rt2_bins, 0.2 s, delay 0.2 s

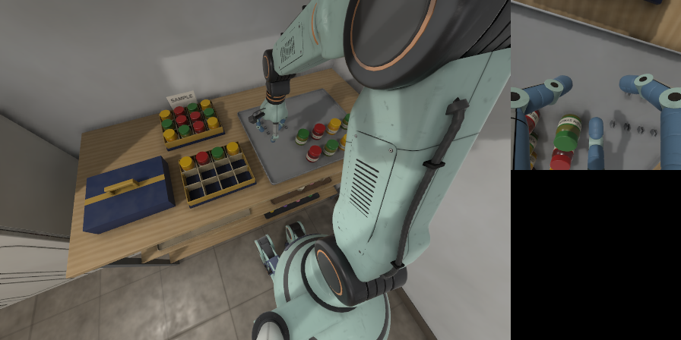R 424 -44 928, -1 1 -100, 97 -26 -1, 58, tips 0 -37 147, 32 18 147, -32 19 146. Base. Camera 37 185 1433, 44 -19 -88, -39 -92 0

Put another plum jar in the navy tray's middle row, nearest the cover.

0 122 92 128 128 128 127 151 128 128 128 128 128 128 128 128 128 128 128 128
